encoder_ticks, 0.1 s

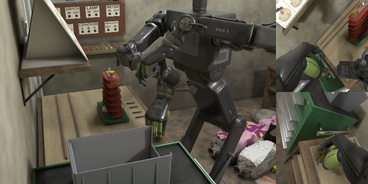R joints 72 -13 -93 77 37 -74 72, 437 222 31, 0 -1 -100, 91 42 0, 23, tips 15 28 124, 24 66 125, 6 66 125, -10 40 66, -22 39 60. L joints 113 63 -98 111 95 -62 15, 476 217 254, 0 0 -100, -82 58 0, 35, tips 15 -22 125, 24 -72 125, 6 -72 125, -10 -40 66, -21 -39 60. Torso joints 465. Base. Camera 1092 956 630, -55 -73 -40, -80 61 -1
2862,1902,995,2924,2468,1205,2863,23,15,28,124,24,66,125,6,66,125,-10,40,66,-22,39,60,3339,2760,930,3313,3132,1341,2223,35,15,-22,125,24,-72,125,6,-72,125,-10,-40,66,-21,-39,60,465,0,0,2048

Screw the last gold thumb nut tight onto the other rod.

2862,1902,995,2924,2468,1205,2862,6,15,32,124,24,61,125,6,61,125,-10,40,67,-21,38,59,3339,2760,930,3313,3132,1341,2223,35,15,-22,125,24,-71,125,6,-72,125,-10,-41,65,-22,-40,59,465,0,0,2048
